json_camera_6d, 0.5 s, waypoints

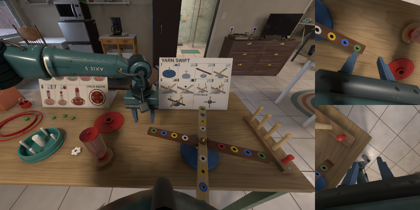R 507 206 318, 0 76 65, 75 43 -51, 48. L -52 56 465, 0 77 64, -100 -3 3, 52. Base. Camera 1352, 0 -77 -64
{"right": {"position": [0.507, 0.206, 0.318], "rotation": [0.665, -0.483, 0.570, 0.747, 0.431, -0.506], "gripper": 0.048}, "left": {"position": [-0.052, 0.056, 0.465], "rotation": [-0.042, 0.637, -0.770, -0.999, -0.028, 0.031], "gripper": 0.052}, "base": [0.000, 0.000, 0.000]}

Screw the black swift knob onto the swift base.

{"right": {"position": [0.507, 0.206, 0.318], "rotation": [0.665, -0.483, 0.570, 0.747, 0.431, -0.506], "gripper": 0.048}, "left": {"position": [-0.176, 0.045, 0.482], "rotation": [-0.041, 0.635, -0.771, -0.999, -0.032, 0.027], "gripper": 0.052}, "base": [0.000, 0.000, 0.000]}
